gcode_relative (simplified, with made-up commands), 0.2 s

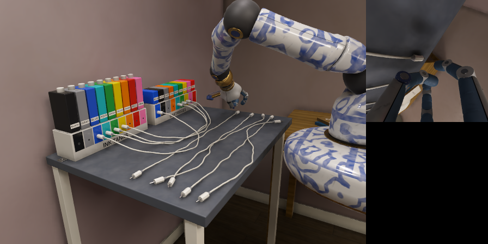R 536 -274 48, 4 -72 -69, 4 -69 73, 23, tips 0 12 126, 20 12 147, -20 11 147. Base. Camera 36 803 352, 57 -76 -31, -81 -59 -4

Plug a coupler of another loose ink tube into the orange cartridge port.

G91 G1 X-0.3 Y-0.1 Z-25.1 A0.0 B0.0 C0.0 S22.7
